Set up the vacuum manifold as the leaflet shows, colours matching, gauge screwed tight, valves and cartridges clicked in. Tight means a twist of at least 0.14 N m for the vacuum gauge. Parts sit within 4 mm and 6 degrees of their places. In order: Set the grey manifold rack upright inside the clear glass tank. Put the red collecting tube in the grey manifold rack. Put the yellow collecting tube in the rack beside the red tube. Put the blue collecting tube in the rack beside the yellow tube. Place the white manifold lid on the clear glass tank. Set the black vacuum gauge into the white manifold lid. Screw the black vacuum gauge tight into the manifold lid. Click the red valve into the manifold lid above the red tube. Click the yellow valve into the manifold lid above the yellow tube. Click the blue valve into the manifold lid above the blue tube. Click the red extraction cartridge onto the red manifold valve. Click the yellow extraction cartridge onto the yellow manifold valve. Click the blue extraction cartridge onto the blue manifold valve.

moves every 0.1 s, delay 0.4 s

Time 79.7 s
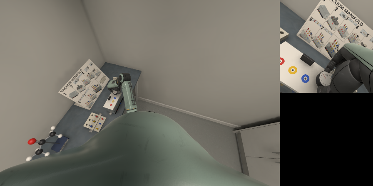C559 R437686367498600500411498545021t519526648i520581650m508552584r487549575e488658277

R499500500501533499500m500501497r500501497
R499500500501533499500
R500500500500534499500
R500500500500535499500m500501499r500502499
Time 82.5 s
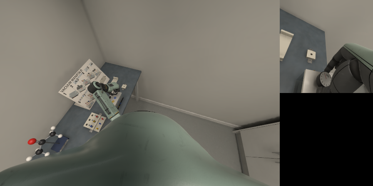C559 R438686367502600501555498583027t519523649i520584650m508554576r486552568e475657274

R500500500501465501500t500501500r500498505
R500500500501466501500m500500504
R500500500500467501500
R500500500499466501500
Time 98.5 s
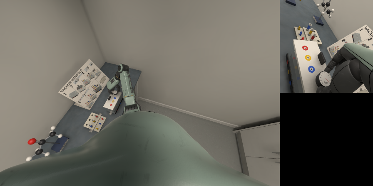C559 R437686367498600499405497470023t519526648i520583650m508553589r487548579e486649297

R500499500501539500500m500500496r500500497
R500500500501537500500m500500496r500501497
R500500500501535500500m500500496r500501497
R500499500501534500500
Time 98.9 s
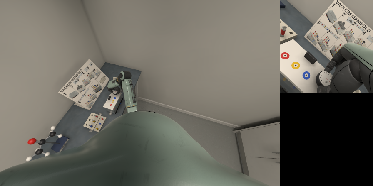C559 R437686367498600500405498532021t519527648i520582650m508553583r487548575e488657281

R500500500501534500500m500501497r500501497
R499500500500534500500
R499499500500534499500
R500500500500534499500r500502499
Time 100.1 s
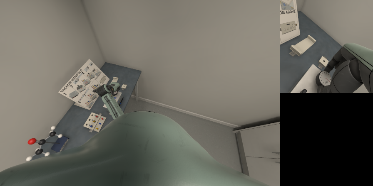C559 R438686367500600503536498593022t519527648i520582650m508554576r487552567e477658271

R500499500499518499500
R500499500499506499500
hold
hold
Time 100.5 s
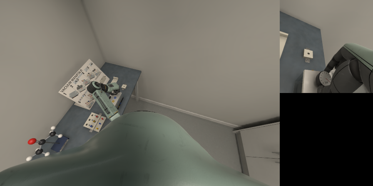C559 R438686367502600502582497557022t519527648i520582650m508554576r487552567e467652282

R500500500500498500500t502510498i501491498
Rt500502500i500498500
R500499500500498500500t500499500i500501500
R500500500500497500500
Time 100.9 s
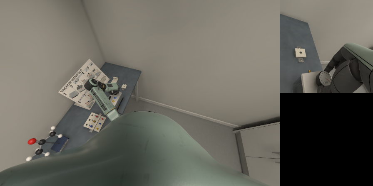C559 R438686367503600501588497548022t519527648i520582650m508554576r487552567e465651284

R500500500500484500500t500499500
R500500500500470500500i500501500
R501500500500463500500t500496500i500503500
R501500500500460501500t500495500i500507500m500499505r500498504
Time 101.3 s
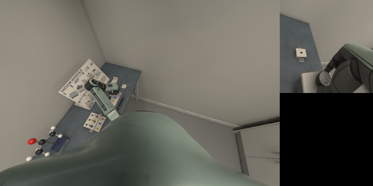C559 R438686367503600502586497551024t519526648i520584650m508554576r487552567e466652283

R501500500500460501500t500496500i499505500m500500507r500497507
R500500500500462500500t501499500m500500507r500497508
R500500500501463500500m500500507r500499507
R500500500501464501500m500499506
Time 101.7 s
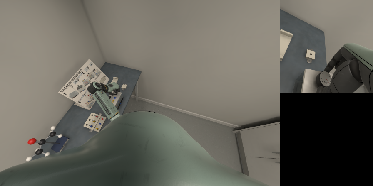C559 R438686367502600502555497583028t519523648i520586650m508554576r487552568e476658273

R500500499500466501500t500501500m500500503r500500503
R500500500500466501500m500500502
R500500501500466501500m500500502
R500501500500466501500
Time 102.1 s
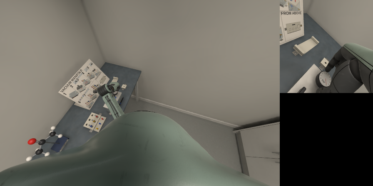C559 R438686367501600503501497600032t519521648i519590650m508553586r487549577e485661267

R500500500499466501500
R500500500499466501500
R500500500500465500500
R500500500500463500500
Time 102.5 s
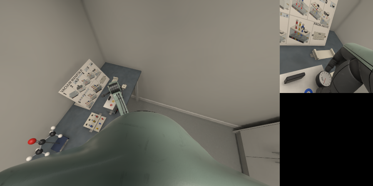C559 R438686367500600503451497587031t520522648i519590650m508552589r487549579e488661268

R500500500499462500500
R500500500498460500500
R500500500498457500500
R500500500499456500500
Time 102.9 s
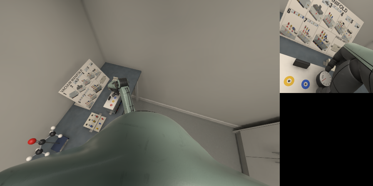C559 R437686367498600502418497556031t519522648i519590650m508552589r487549579e488659275

R500500500499458500500
R499499499499462500500
R499499499499476499500
R500499499
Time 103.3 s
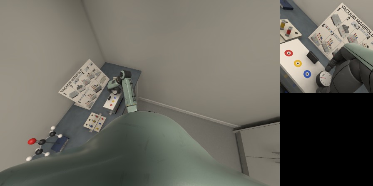C559 R437687367498600501401498490031t519522648i519590650m508552589r487549579e486650296

hold
hold
R501499500499502500500t500501500i500498500
R500500500499504501500t500504500i500495500
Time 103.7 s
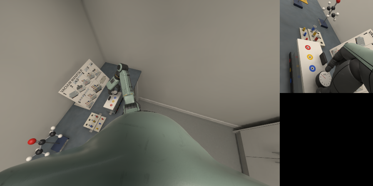C559 R437687367498600499415498448031t519522648i519590650m508552589r487549579e482643305

R500500500t500505500i500495500
R501500500500502500500i501495500
R500500500500503500500t500499500i501495500
R500500500500506500500t500498500i501495500
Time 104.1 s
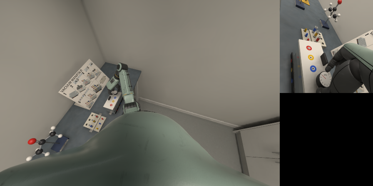C559 R437686367498600498414497450030t520522648i519590650m508552589r487549579e482644305

R500500500500517500500i500495500
R500500500500530500500t500503500i500497499
R501500500501539500500t501510499i501492498m500500497r500500498
R501500500501543500500t501515497i501487496m500500496r500500496
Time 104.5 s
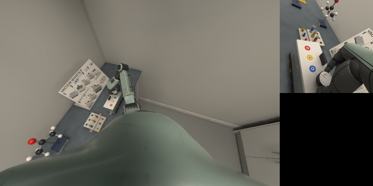C559 R437686367497600498411497454025t519524649i520584650m508552589r487549579e483645304

R500500500500543500500t501515497i502485496
R500500501500541500500i502484496m500500496r500500497
R500500501501539500500m500500496r500500497
R500500500501537500500m500500496r500500497
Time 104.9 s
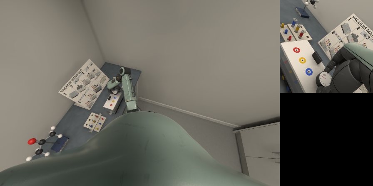C559 R437686367497600500400497500023t519526649i521582650m508553588r487549578e487654289

R500500500501535500500t501515497m500500496r500501497
R500500500500534500500m500500496r500501497
R500500500500533499500
R501500500500533499500m500501497r500501497
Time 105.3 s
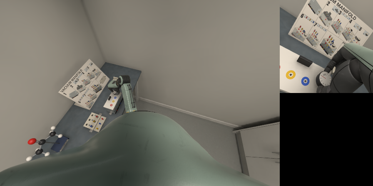C559 R437686367498600501418497558022t519526648i521582650m508553583r487549574e489659274

R501500500501533500500
R501500500501533500500
R501500500500534499500m500501499r500501499
R501500500500535499500
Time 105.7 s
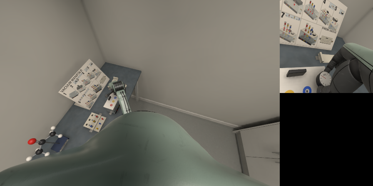C559 R438686367499600502458498591022t519526648i520582650m508553578r487550570e487661267

R500500500500536500500
R501500500500538500500
R501500500500540499500
R500500500499541499500
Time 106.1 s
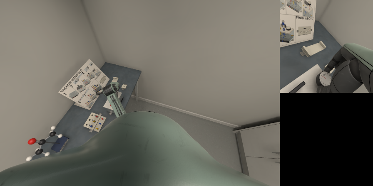C559 R438687367500600503508497600023t519526648i520582650m508554576r487551568e482660268

R500500499499539500500
R501500499500533499500
R501499500500519499500
hold
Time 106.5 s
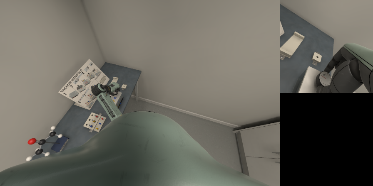C559 R438687367501600503562497579023t520526648i520582650m508554576r487551568e472656277

hold
Ri502486497
R500500500500499500500t501507499i501493499
R500500500500498500500t499500500i500501500
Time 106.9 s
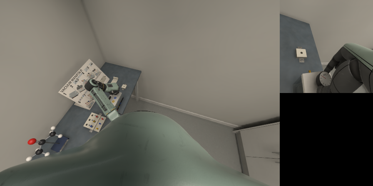C559 R438686367503600502587497549023t519526648i520581650m508554576r487551568e466651283

Rt500499500
R500500500500497500500
R500500500500486500500t500499500i500501500
R500500500500473500500t500499500
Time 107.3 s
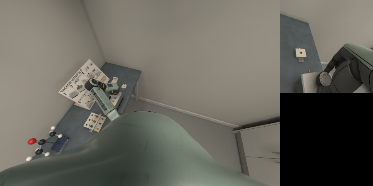C559 R438687367503600502587497549023t519526648i520582650m508554576r487551568e466651283

R500500499500464500500t500495500i500506500m500500501r500499501
R500500499500460500500t500496500i499506500m500499506r500498506
R500500500500460501500t500498500m500498509r500497508
R500500501500462501500t500501500m500498509r500498507
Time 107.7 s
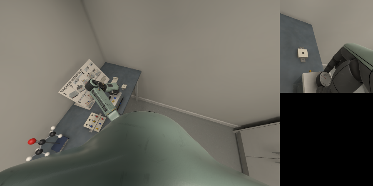C559 R438687367503600502578497563026t519524649i520584650m508554576r487551568e470654278

R500500500501463501500i500501500m500500507r500500505
R500500500501464501500m500500504r500500504
R500499500500465501500
R500500500500466501500m500500501
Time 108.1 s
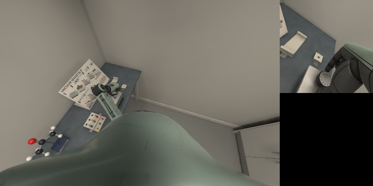C559 R438687367501600502530498595032t519520649i519590650m508553583r487548575e480659270

R500500500500467501500m500500501
R500500500500467501500
R499500500500466501500
R500500500500465501500
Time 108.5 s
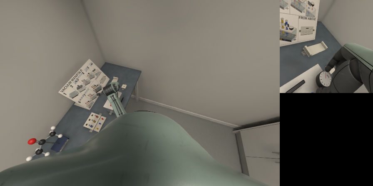C559 R438686367500600502477498597031t519521649i520590650m508552589r487548579e486661267

R500500500499465500500
R500500500499465500500
R500500500499465500500
R501500500499469500500
